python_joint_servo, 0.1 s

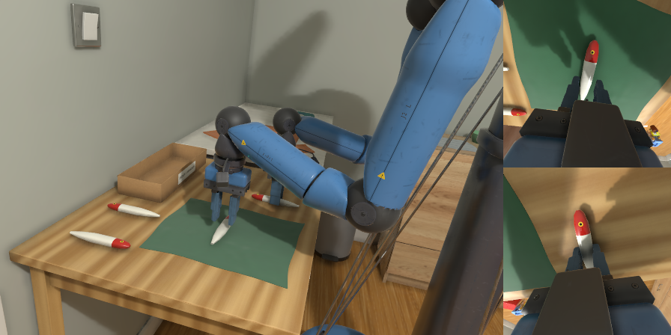R joints -23 -7 113 0 -106 21, 362 -93 788, -1 0 -100, 5 -100 0, 23. L joints -15 2 108 0 -109 -71, 432 122 814, 1 0 -100, -100 -6 -1, 30. Torso joints 660. Base. Camera 170 798 1220, 28 -89 -36, -94 -33 11
right.servo_j([-0.410, -0.121, 1.970, 0.000, -1.855, 0.364])
right.gripper.move(0.023)
left.servo_j([-0.260, 0.039, 1.881, 0.001, -1.909, -1.246])
left.gripper.move(0.030)
torso.move(0.660)
base.move(0.000, 0.000, 0.000)

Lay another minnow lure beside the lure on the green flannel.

right.servo_j([-0.410, -0.118, 1.983, 0.000, -1.871, 0.364])
right.gripper.move(0.015)
left.servo_j([-0.242, 0.057, 1.946, -0.003, -1.962, -1.213])
left.gripper.move(0.054)
